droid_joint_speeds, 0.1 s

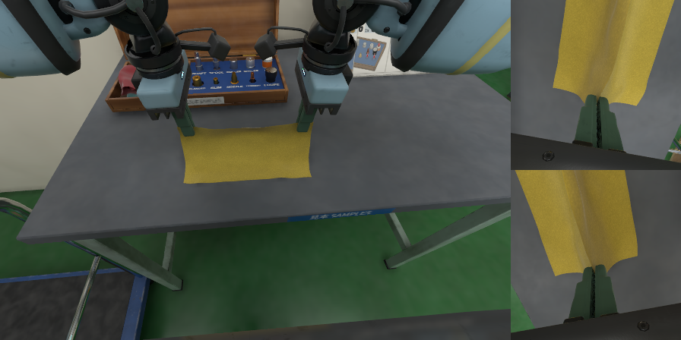R joints 136 31 -88 99 -83 91 -21, 540 -117 79, 8 5 -100, 100 -1 8, 2. L joints 142 28 -96 96 -78 86 -24, 543 99 79, 6 -5 -100, -100 2 -6, 2. Torso joints 261. Base. Head -4 53. Camera 231 -5 352, 60 -4 -80, -7 -100 0

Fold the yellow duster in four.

[0.09, -0.03, 0.05, -0.10, -0.05, 0.04, -0.11, 1.00, 0.09, -0.02, 0.05, -0.09, -0.04, 0.04, -0.01, 1.00, 0.000, 0.000, 0.000, 0.00, 0.00, 0.00]
